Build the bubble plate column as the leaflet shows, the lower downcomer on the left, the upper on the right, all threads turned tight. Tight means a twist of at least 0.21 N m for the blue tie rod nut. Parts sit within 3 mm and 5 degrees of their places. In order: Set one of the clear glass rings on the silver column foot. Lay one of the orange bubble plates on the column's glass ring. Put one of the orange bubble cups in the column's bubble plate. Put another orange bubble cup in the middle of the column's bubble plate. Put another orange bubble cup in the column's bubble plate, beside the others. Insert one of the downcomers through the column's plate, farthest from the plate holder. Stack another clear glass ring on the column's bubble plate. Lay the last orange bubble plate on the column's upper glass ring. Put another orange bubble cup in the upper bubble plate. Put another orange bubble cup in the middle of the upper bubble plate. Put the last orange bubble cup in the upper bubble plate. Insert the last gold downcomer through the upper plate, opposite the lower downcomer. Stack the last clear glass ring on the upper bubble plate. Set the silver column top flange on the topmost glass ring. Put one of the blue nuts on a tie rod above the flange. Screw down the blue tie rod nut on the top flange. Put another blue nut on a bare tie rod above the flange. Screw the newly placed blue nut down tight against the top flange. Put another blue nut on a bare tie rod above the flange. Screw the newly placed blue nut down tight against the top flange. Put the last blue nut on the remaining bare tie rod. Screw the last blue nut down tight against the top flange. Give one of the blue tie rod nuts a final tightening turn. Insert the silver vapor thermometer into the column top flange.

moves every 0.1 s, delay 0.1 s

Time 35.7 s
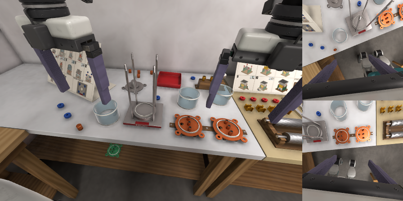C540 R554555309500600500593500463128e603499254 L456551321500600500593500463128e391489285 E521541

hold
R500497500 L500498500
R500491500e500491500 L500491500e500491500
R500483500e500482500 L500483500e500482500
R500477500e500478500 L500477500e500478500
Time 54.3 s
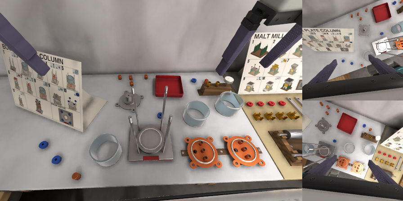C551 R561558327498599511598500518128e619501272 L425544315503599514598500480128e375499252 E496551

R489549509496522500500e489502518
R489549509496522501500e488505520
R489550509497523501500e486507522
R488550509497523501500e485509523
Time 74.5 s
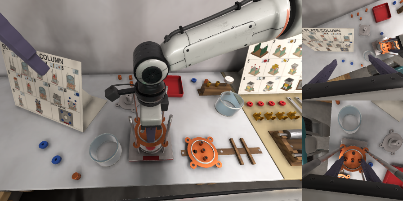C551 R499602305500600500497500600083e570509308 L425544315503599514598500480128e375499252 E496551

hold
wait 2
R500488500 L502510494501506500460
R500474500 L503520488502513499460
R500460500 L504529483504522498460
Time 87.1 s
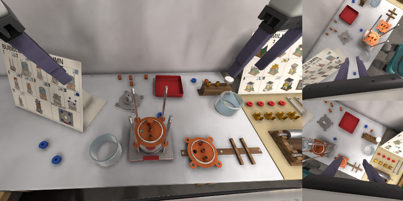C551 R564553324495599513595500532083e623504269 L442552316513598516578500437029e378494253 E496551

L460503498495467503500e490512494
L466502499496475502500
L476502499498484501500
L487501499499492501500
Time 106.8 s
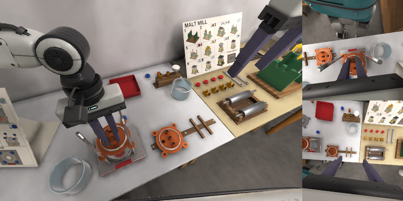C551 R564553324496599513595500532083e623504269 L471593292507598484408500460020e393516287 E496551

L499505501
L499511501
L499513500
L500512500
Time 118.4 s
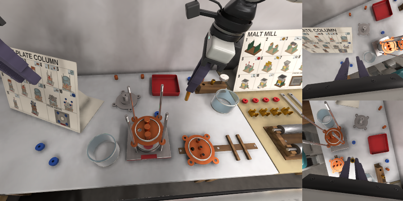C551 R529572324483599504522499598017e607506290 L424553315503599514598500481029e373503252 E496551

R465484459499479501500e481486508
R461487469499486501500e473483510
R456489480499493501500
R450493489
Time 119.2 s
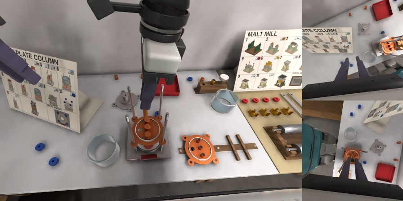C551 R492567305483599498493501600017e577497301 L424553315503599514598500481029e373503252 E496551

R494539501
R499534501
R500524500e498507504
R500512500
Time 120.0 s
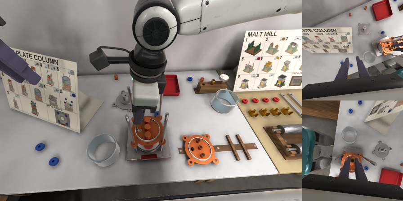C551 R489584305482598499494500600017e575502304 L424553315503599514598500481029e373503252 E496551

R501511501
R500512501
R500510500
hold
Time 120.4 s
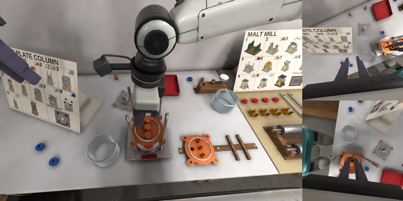C551 R490589306482598499493500600017e574505305 L424553315503599514598500481029e373503252 E496551

R500502500
hold
hold
R500509500
R500519500
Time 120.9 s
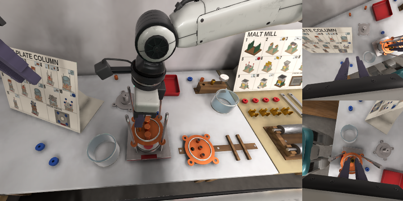C551 R490591306482598499494500600017e574506306 L424553315503599514598500481029e373503252 E496551

R500523500
R500522500e495507503
R500517500
R500511500
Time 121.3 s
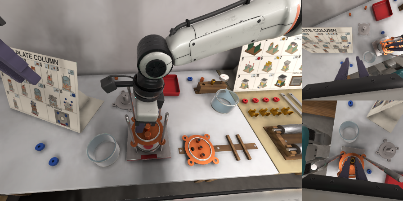C551 R489600306482598499493500600017e572509307 L424553315503599514598500481029e373503252 E496551

R500506500
hold
hold
R500500500500500500510
R500500500500500500507
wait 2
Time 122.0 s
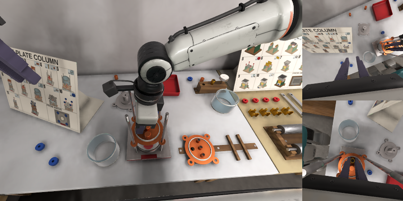C551 R489601306482598499493500600017e572510308 L424553315503599514598500481029e373503252 E496551

hold
hold
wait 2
R500488500 L506508496500502500540
R500473500 L513518491499505500540
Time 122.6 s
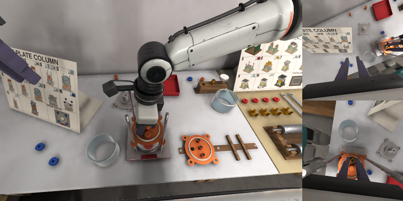C551 R490601306483598499494500600024e573509307 L425553315503599514598500480029e373503252 E496551

R501458500 L521528487498510500540
R500448501e506477489 L526535483498514501540
R500442501e504474487 L529538481497518501540
R501441500e504477488 L530540480496521501540
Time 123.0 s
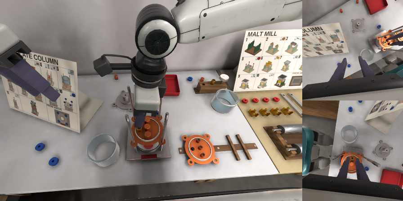C551 R489581306482598499494499600024e576500303 L434567309503599510593501464068e374505256 E496551

R504445501e505481488 L530541480497522501540
R509453502499501499500e507484488 L530541480497522502531
R520466505499506499500e517489488 L529541480497522502500
R532479509500512500500e528494487 L527542482497521502500
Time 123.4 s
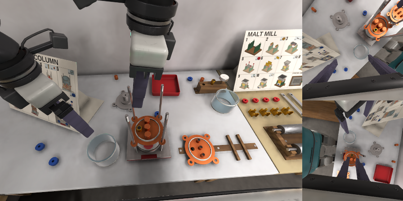C551 R493558306483599499495500600024e581493297 L448585300502600504576501435127e380506268 E496551

R544489512500519500500e538498483 L521542487498517501500
R552495514500525499500e542501479 L514541491498513501500
R554498514499530498500e541503477 L506533495499509501500
R554500514499533498500e538504476 L502522498500505500500
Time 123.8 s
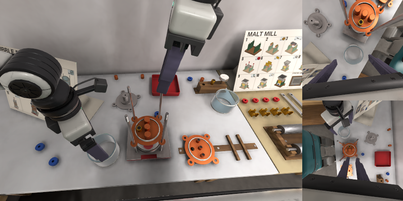C551 R513553312484599505527500596024e598493288 L456603294500600500558500418127e387511279 E496551

R554500514499534499500e535505475 L500511500
R554499514500534499500
R555499514500533498500
R555500514499532498500 L500500500500500500500
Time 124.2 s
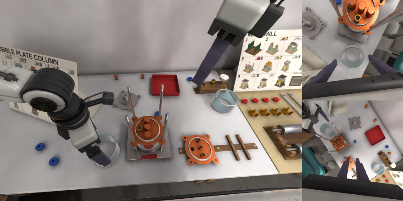C551 R537553318488599511572501570024e613497277 L456608294500600500555500417127e387512280 E496551

R552500513499528499500e522511479
R548499512499522499500
R538499509500515498500
R525500507500509498500
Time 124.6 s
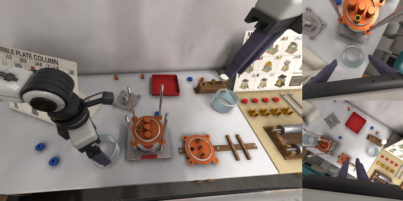C551 R559553323494599513593501537024e622503269 L456608294500600500555500417127e387512280 E496551

R512500504500504499500
hold
R501500500
hold
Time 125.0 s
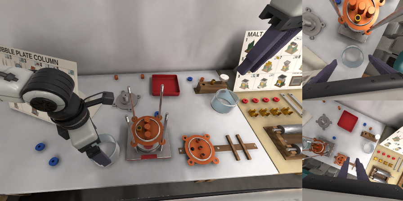C551 R564553324495599513595500532024e623504268 L456608294500600500555500417127e388512280 E496551

L500501500
L500510500
L500519500
L500521500
L500519500e504507506
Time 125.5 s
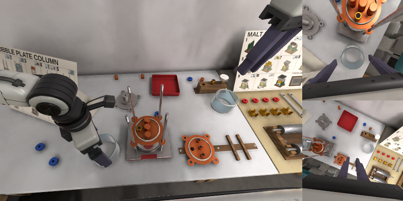C551 R564553324495599513595500532024e623504268 L456613294500600500555500417127e389516283 E496551

L500511500
hold
hold
L500500500500500500465
hold
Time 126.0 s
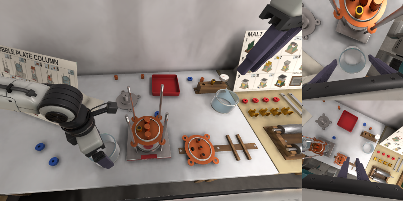C551 R564553324495599513595500532024e623504268 L456617294500600500555500417127e389516284 E496551

hold
hold
hold
hold
hold
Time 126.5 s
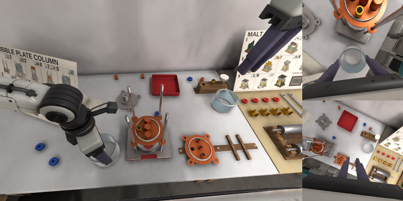C551 R564553324495599513595500532024e623504268 L456617294500600500555500417100e389516284 E496551

hold
L500500500500500500492
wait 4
L500488500
L500474500500501500500
L502459501500503500500
L505448501500505500500
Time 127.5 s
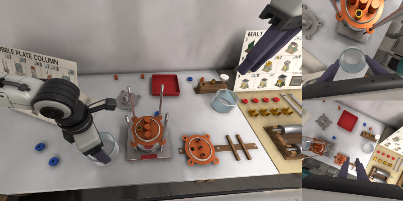C551 R564553324495599513595500532024e623504268 L456609294500600500554500416100e388511280 E496551

L508442502500507500500e501472487
L510441503500507500500e505472489
L511441504500508500500e507475491
L511442504500508500500e508477492
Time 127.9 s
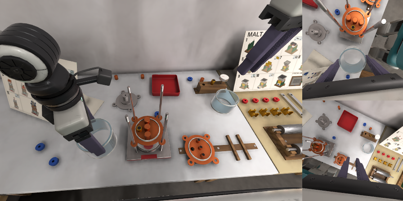C551 R564553324495599513595500532024e623504268 L459584295500600500546500411100e389500275 E496551

L511442503500508500500e510478493
L511442503500507500500e512479494
L512443504500506500500e515480496
R500500500 L515447505500505500500e518481499
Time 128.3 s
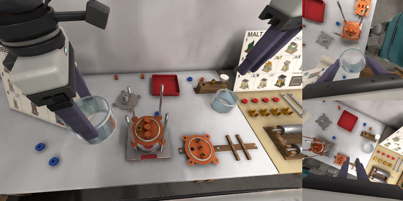C551 R564553324496599513595500532024e623504268 L464558296500600500535500406100e394491272 E496551

L521460506e523482504
L528474508e528484509
L540487512e537487515
L549496515e545491519
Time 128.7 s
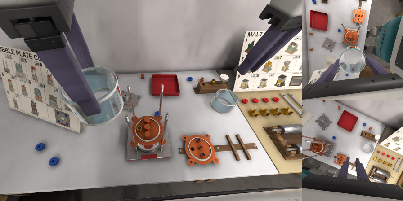C551 R564553324496599513595500532024e623504268 L475543300500600499532500405100e408484276 E496551

L547504515e543495518
L540510512e535500514
L526522508e522505512
L514535505e509510512
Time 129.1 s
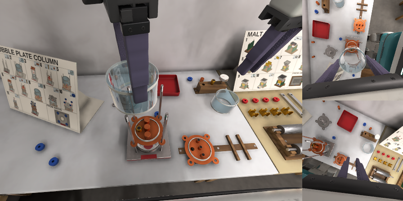C551 R564553324496599513595500532024e623504268 L494545305499600499532500405100e424483283 E496551

L506547503e501514513
L501555501e499517514
L500555500e500518514
L500550499e502517512
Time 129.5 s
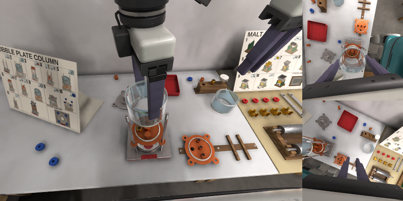C551 R564553324495599513595500532024e623504268 L497568306500600500532500405100e425490289 E496551

L500538499
L499524500
L499511500
hold
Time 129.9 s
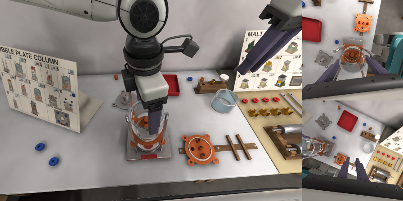C551 R564553324495599513595500532024e623504268 L496582306500600500532500405100e425495293 E496551

hold
hold
hold
L500507501
L499514501
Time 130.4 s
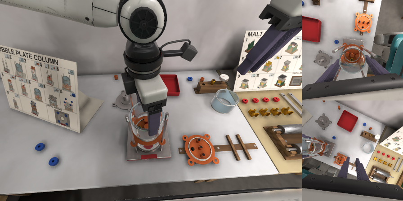C551 R564553324495599513595500532024e623504268 L496583306500600500532500405100e425495293 E496551

L499515501
L500511501
L500509500
L500507500
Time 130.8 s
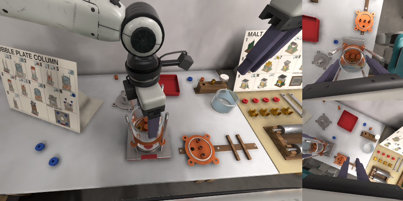C551 R564553324495599513595500532024e623504268 L496589306500600500532500405100e426498295 E496551

hold
L500500500
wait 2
L500500500500500500520
hold
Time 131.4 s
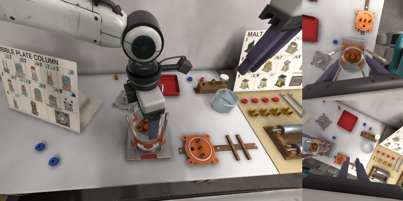C551 R564553324495599513595500532024e623504268 L496591306500600500532500405100e426499295 E496551

hold
hold
hold
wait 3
L500488500e499491495
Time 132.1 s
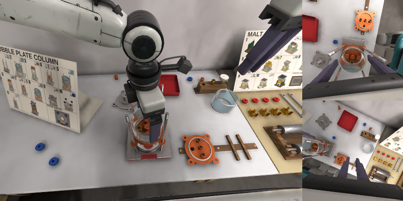C551 R564553324495599513595500532024e623504268 L496591306500600500532500405120e426499295 E496551

L500475500
L500461500
L499452500
L498447500e495480485
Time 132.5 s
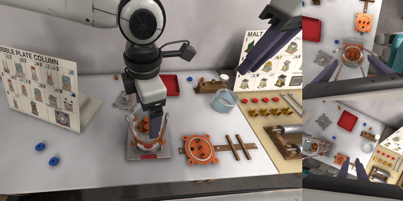C551 R564553324495599513595500532024e623504268 L496577306500600500532500405120e424492291 E496551

L496447500e495480484
L488458501500499500500e489487487
L478473502500496500500e480493488
L463486504500489499500e467498485
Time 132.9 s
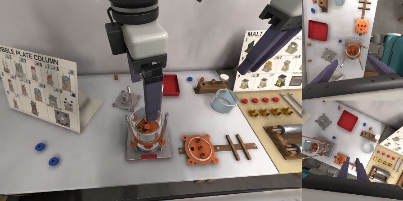C551 R564553324495599513595500532024e623504268 L492557307501600500533500406120e418486284 E496551

L451494505501482498500e456502480
L445497506501477498500e452505475
L444499506502474498500e454507472
R500500500 L444499507502471498500e457509469
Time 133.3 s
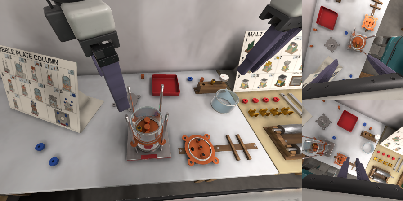C551 R564553324495599513595500532024e623504268 L471554309504600503559500419120e398488274 E496551

L444499507502470498500e461511468
L444499507503470498500e465513468
L444498508503472499500e469515469
L446498507503476500500e474516472
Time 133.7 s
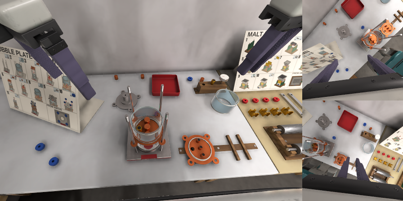C551 R564553324495599513595500532024e623504268 L446554312506599509589499453120e381495259 E496551

L450499506502480500500e479516476
L461499505502486501500
L473499504501492501500
L487500502
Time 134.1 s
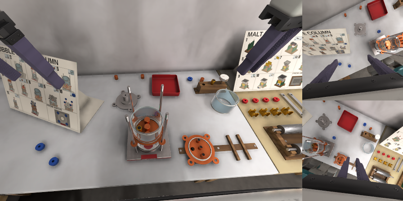C551 R564553324495599513595500532024e623504268 L427553315504599514598499478120e374501251 E496551

L496500500500499501500
hold
hold
B500500499
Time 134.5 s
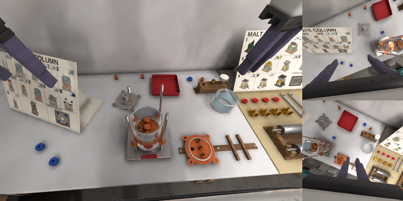C551 R564553324495599513595500532024e623504268 L424553315503599514598500480120e373501251 E496551

B500500490
B500500475
L502500501 B500500459
R502500500 B500500446
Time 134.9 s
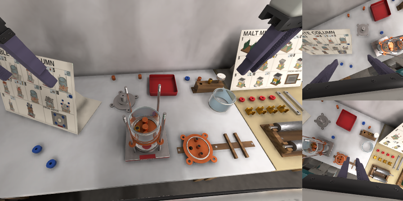C551 R564553324496599513595500532024e624504266 L425553315503599514598500480120e375501253 E496551

B500500437
R501500499500501500500 B500500435
B500500438
L500500500 B500500446
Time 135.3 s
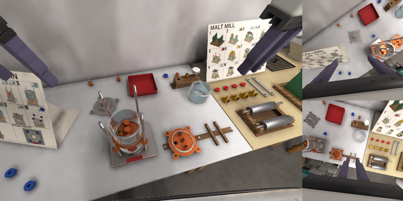C551 R564553324495599513595500532024e624504265 L425553315503599513598500480120e375501254 E496551

B500500459
R499500500 B500500475
hold
R498500501 L498500499
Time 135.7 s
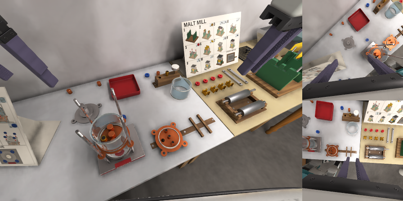C551 R564553324495599513595500532024e623504268 L425553315502599513598500480120e374501251 E496551

hold
hold
hold
R500500500500499500500
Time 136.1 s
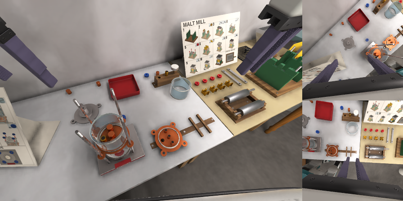C551 R564553324496599513595500532024e623504268 L424553315503599514598500480120e374501251 E496551

R500500500
hold
hold
R500500500 L512500499500503500470
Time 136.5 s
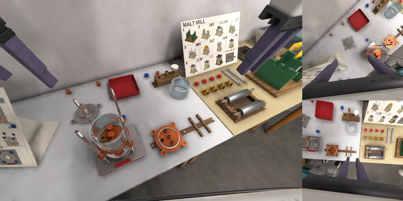C551 R564553324496599513595500533024e623504268 L424553315503599514598500480120e374501251 E496551

L526501498499507500500
L540501497498513501500
L550501496497518501500e524481525
L555501496497522501500e529480529
